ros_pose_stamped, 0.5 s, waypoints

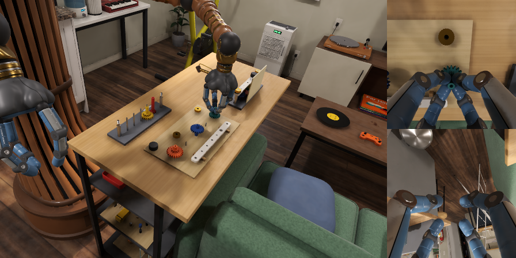R 612 -436 248, 54 -19 -82, 84 23 49, 49, tips 0 -35 179, 34 0 179, 0 34 179, -34 0 179. L 749 240 61, 0 0 -100, -66 75 0, 10, tips 0 15 180, 15 0 180, 0 -14 180, -14 0 180. Camera 1039 -658 703, -30 71 -64, 88 47 11
right_pose: {position: {x: 0.6122, y: -0.4361, z: 0.2485}, orientation: {x: 0.610, y: 0.733, z: 0.102, w: 0.282}}
right_gripper: {position: 0.0492}
right_thumb: {thumb_x: 0.0000, thumb_y: -0.0346, thumb_z: 0.1792}
right_index: {index_x: 0.0337, index_y: -0.0001, index_z: 0.1790}
right_middle: {middle_x: 0.0000, middle_y: 0.0342, middle_z: 0.1790}
right_ring: {ring_x: -0.0342, ring_y: -0.0001, ring_z: 0.1790}
left_pose: {position: {x: 0.7489, y: 0.2402, z: 0.0613}, orientation: {x: -0.350, y: 0.937, z: 0.001, w: 0.001}}
left_gripper: {position: 0.0100}
left_thumb: {thumb_x: 0.0000, thumb_y: 0.0152, thumb_z: 0.1796}
left_index: {index_x: 0.0154, index_y: 0.0002, index_z: 0.1803}
left_middle: {middle_x: 0.0003, middle_y: -0.0144, middle_z: 0.1799}
left_ring: {ring_x: -0.0139, ring_y: 0.0003, ring_z: 0.1803}

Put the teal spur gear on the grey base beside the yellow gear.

right_pose: {position: {x: 0.6119, y: -0.4360, z: 0.2487}, orientation: {x: 0.610, y: 0.733, z: 0.102, w: 0.282}}
right_gripper: {position: 0.0489}
right_thumb: {thumb_x: 0.0000, thumb_y: -0.0345, thumb_z: 0.1792}
right_index: {index_x: 0.0343, index_y: -0.0001, index_z: 0.1794}
right_middle: {middle_x: 0.0000, middle_y: 0.0343, middle_z: 0.1794}
right_ring: {ring_x: -0.0343, ring_y: -0.0001, ring_z: 0.1794}
left_pose: {position: {x: 0.7489, y: 0.2403, z: 0.0939}, orientation: {x: -0.350, y: 0.937, z: 0.001, w: 0.001}}
left_gripper: {position: 0.0000}
left_thumb: {thumb_x: 0.0000, thumb_y: 0.0066, thumb_z: 0.1745}
left_index: {index_x: 0.0028, index_y: 0.0002, index_z: 0.1722}
left_middle: {middle_x: 0.0003, middle_y: -0.0008, middle_z: 0.1723}
left_ring: {ring_x: -0.0008, ring_y: 0.0004, ring_z: 0.1718}
